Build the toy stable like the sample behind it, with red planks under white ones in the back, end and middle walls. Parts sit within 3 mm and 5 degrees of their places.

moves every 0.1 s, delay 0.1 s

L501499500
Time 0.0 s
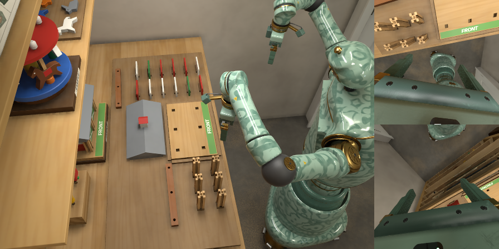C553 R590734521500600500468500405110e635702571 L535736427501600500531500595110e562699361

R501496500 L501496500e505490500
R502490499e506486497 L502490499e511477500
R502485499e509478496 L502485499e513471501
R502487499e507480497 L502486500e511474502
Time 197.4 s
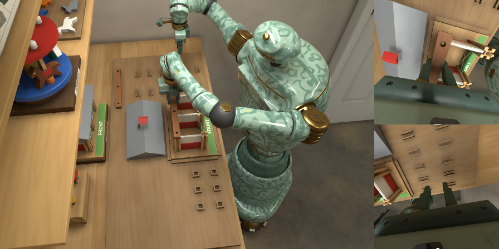C553 R490751547500600500489500599030e523727602 L484765480500600500599500513025e529716423

L500504500
L500504500
hold
hold
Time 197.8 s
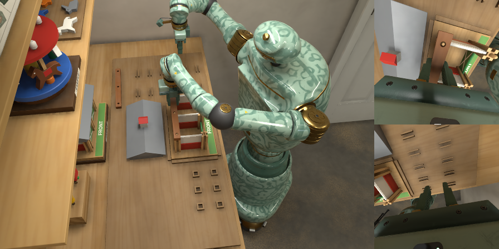C553 R490751547500600500489500599030e523727602 L484766480500600500599500512025e529717423

hold
L501500500500500500525
hold
hold
hold
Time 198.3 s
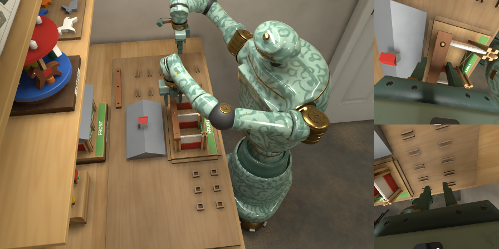C553 R490751547500600500489500599030e523727602 L484767480500600500599500513050e529717422

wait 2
R493503498500496500520 L501488497
R484506496500491500500 L503476492
R476508494500486500500 L506475476
R471510493500483500500 L510480460
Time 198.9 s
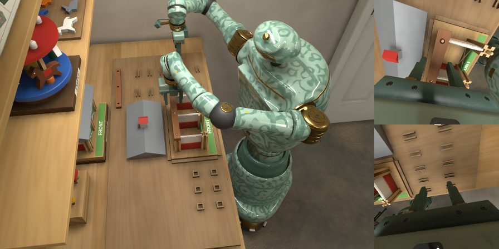C553 R486752546500600500481500598050e520725601 L485760478500600500599500512050e530712418

R469512492500482500500 L513486450
R468512492500482501500 L514490447
R468512493500481501500 L515492448
R468511493500481501500 L515493448
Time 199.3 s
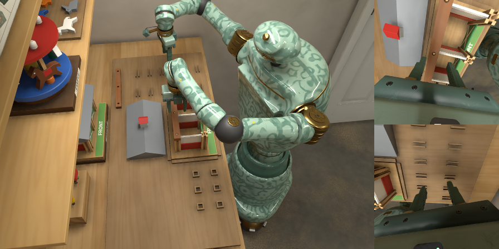C553 R472758543501600500456500590050e513723596 L490755457499600500599501512050e535709396

R468511493500482501500 L515494447
R468512492500482501500 L514494447
R469512492500481501500e483493485 L514493448e523502461
R469511493500481501500 L514493448
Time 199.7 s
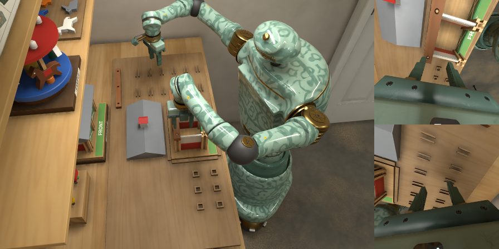C553 R459763539501600500433500574050e506721590 L496752435499600500599501513050e545709378

R468511493500482501500 L515494447
R468512493500482501500 L515494447
R468512493500481501500 L514494447
R468511493500481501500 L514494447
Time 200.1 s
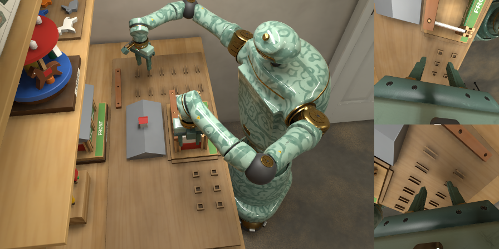C553 R445768536501600500416500554050e498720582 L502750413499600500599501512050e557710363

R468511492500481501500 L514496448
R468511492500482501500 L514498451499500499500
R469511493500482501500 L511503463
R471512494500481501500 L507507476e513511490
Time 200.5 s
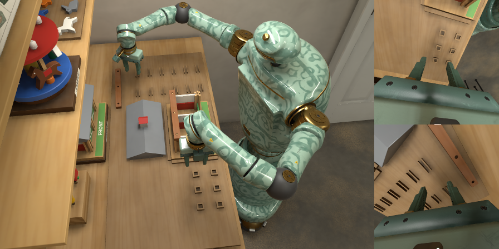C553 R431773533500600500404500529050e490720571 L507748392500600500599500512050e569712355

R474511494500481501500 L503506489
R476510495500482501500
R477512495500483500500 L501499500
R478513495500485500500
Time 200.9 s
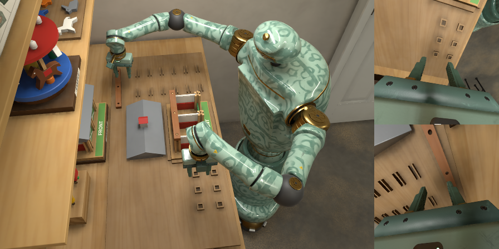C553 R420778531500600500400500502050e484721560 L509750387500600500599500512050e570714354

R483515495500488501500
R488514497500492501500
R494509500
hold
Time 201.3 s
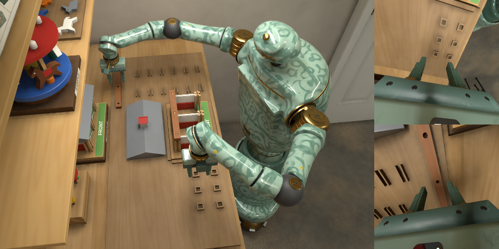C553 R413784529501600500401501487050e482725551 L509750387500600500599500512050e571714353

hold
R501499500
hold
R500501500
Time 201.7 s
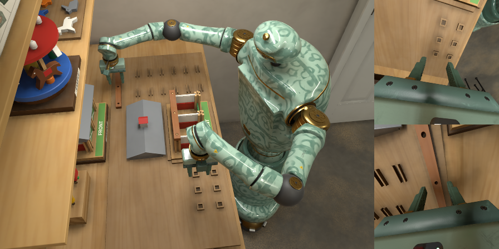C553 R413785529500600500401500487050e482725552 L509750387500600500599500512050e571714354

R501511500
R502521500
R502524501
R501520500
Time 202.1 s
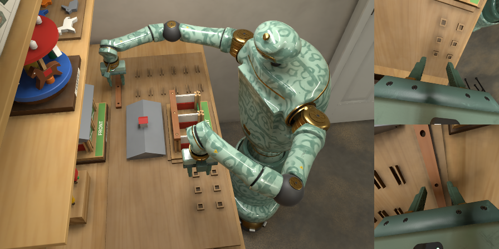C553 R414791529500600500401500487050e482728552 L509750387500600500599500512050e571714354

R500511500
R500503500
hold
R501500500500499500465
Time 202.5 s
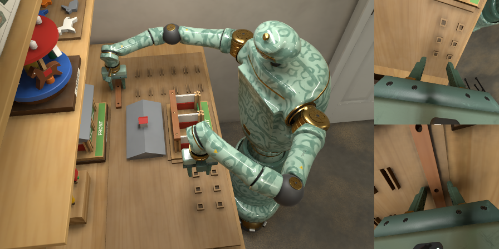C553 R413795529500600500401500487050e482730551 L509750387500600500599500512050e571714354

hold
hold
hold
hold
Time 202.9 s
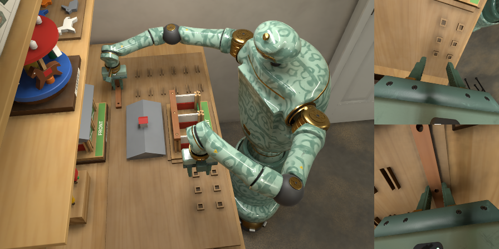C553 R414795529500600500401500486025e482730551 L509750387500600500599500512050e571714354

hold
R501485500
R503470499
R509458495
R516453491500501500500
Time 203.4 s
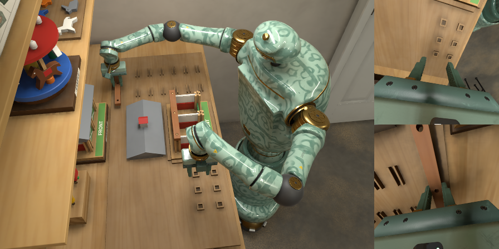C553 R415785528500600500401500486025e482724554 L509750387500600500599500512050e571714354

R526456484
R535465479
R541475475
R545482473
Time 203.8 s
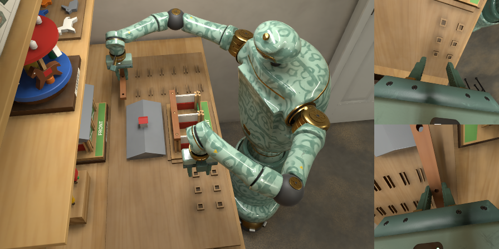C553 R428770520499600500401499487025e486716563 L509750387500600500599500512050e571714354

R547487471
R547488471
R547489471
R547488471
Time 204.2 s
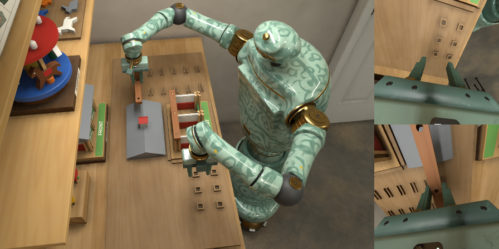C553 R448764508499600500401499487025e489714567 L509750387500600500599500512050e570714354

R547489470500501499500
R547489470
R547489470
R548488470
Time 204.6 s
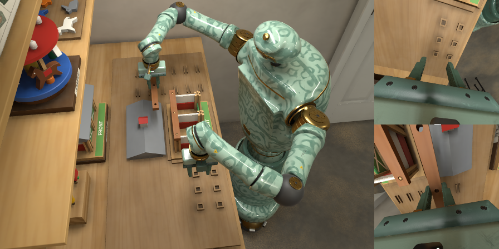C553 R467760496499600501401499488025e488712564 L509750387500600500599500512050e570714354

R548488471
R547488471
R547489470499501499500
R548489470
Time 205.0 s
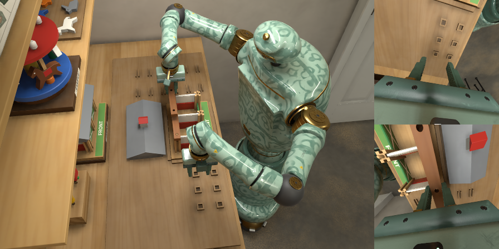C553 R487755484499600500401499488025e485709555 L509750387500600500599500512050e570714354

R548490470
R547492470
R544501472
R540511476
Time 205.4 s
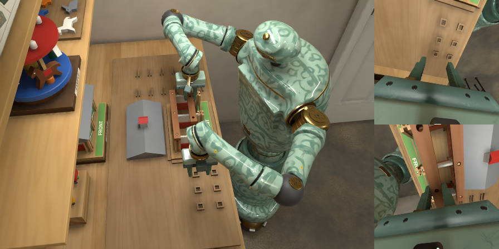C553 R506752472499600500401499489025e482707539 L509750387500600500599500512050e570714354

R527518484
R513520492
R504513497
hold
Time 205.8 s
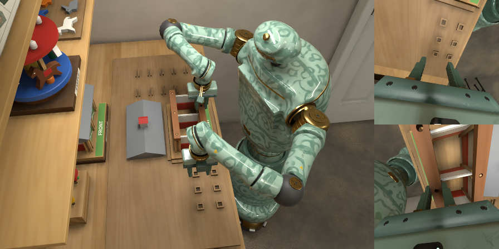C553 R513760467500600500401500488025e481711531 L508750387500600500599500512050e570714354

R501500500
hold
hold
R501502500501501500500
R501504500
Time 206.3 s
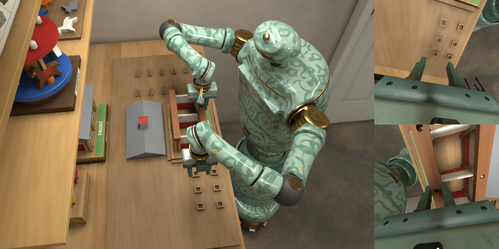C553 R513760467500600500401500489025e481712531 L509750387500600500599500512050e571714354

R501505500
R500505500
R500505500
R500505500
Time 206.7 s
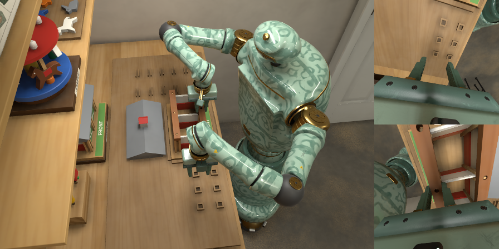C553 R513763467500600501401500489025e481713531 L509750387500600500599500512050e571714354

R501505500
R501505500
R501505501
R500504501
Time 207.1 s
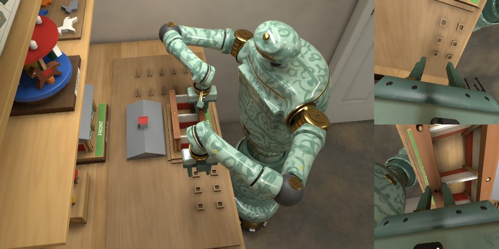C553 R513765467500600501401500489025e480714531 L509750387500600500599500512050e571714354

R500502500
hold
hold
R501500501501500500525
hold
